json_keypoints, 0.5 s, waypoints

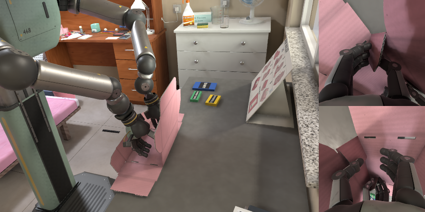R 577 -68 804, 36 18 -91, -93 1 -37, 40, tips 0 -30 145, 23 28 147, 0 28 147, -23 28 147. L 587 76 782, 34 2 -94, 71 -65 25, 0, tips 0 4 143, 23 -8 146, 0 -11 145, -23 -13 141. Base. Camera 936 -778 1439, -35 80 -49, 93 35 -10
{"right": {"points": [533.1, -89.1, 914.1, 604.6, -67.7, 815.5, 548.9, -67.4, 793.4], "thumb": [0.0, -29.5, 144.8], "index": [23.0, 27.8, 146.6], "middle": [0.0, 28.1, 146.6], "ring": [-23.0, 27.5, 146.7]}, "left": {"points": [546.0, 74.1, 895.1, 593.7, 69.5, 784.6, 579.4, 82.6, 779.7], "thumb": [0.0, 4.5, 143.3], "index": [23.0, -8.3, 145.7], "middle": [0.0, -11.4, 145.3], "ring": [-23.0, -12.6, 140.7]}, "base": [0.0, 0.0, 0.000]}

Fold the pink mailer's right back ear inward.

{"right": {"points": [501.8, -113.6, 990.3, 549.3, -97.1, 877.2, 491.7, -79.9, 871.6], "thumb": [0.0, -29.6, 144.9], "index": [23.0, 27.9, 146.6], "middle": [0.0, 29.0, 146.8], "ring": [-23.0, 27.6, 146.9]}, "left": {"points": [542.5, 73.3, 885.2, 590.7, 68.1, 774.9, 576.6, 81.4, 769.9], "thumb": [0.0, -17.3, 129.4], "index": [23.0, 4.5, 140.3], "middle": [0.0, 0.0, 141.1], "ring": [-23.0, -13.2, 143.6]}, "base": [0.0, 0.1, 0.001]}
